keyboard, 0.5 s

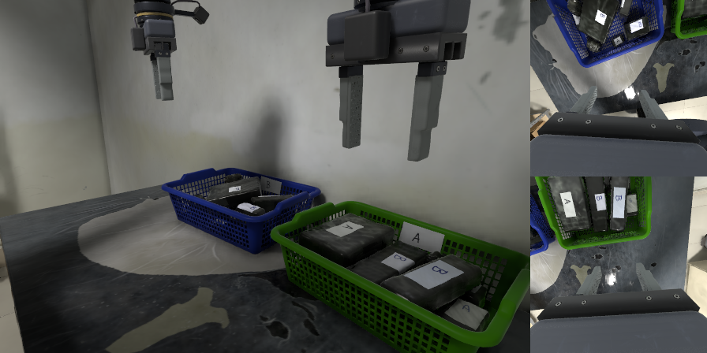R 118 49 308, 7 100 6, 61 0 -79, 64. L -197 12 621, 3 100 1, 42 0 -91, 78. Camera 337, 0 28 96, 100 -1 0

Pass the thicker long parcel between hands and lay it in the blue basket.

R> d71 f67 w45 i4 e5 l5 L> d28 f7 w1 i1 e19 l2
